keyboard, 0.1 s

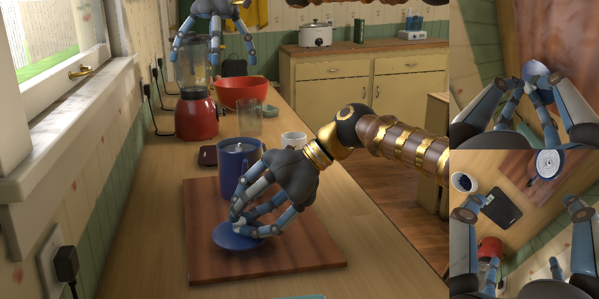R -41 170 1191, -10 99 -12, -99 -11 -7, 195, tips 0 -110 179, 109 0 179, 0 109 179, -109 0 179. L 7 420 743, -78 63 1, 45 55 70, 17, tips 0 24 179, 11 0 178, 0 -13 179, -28 -1 178. Camera 504, -2 35 94, 100 6 0

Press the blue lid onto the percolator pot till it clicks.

L> r18 w10 x15 thumb 0 -2 -1 index -1 0 -1 middle 0 1 -2 ring 2 -1 -1
